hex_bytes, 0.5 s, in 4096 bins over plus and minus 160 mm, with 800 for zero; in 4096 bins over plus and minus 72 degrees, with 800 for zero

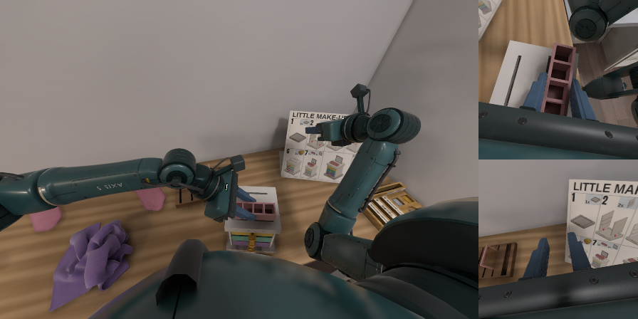R 239 283 432, -28 55 79, 94 0 33, 29. L 29 374 206, 69 72 -1, -6 5 -100, 34. Base. Head -15 44. Camera 588, 0 69 72, 100 0 0

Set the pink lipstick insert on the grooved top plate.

800800800800800800BCD7AA7D984C85B7BC848FFC800800800800800
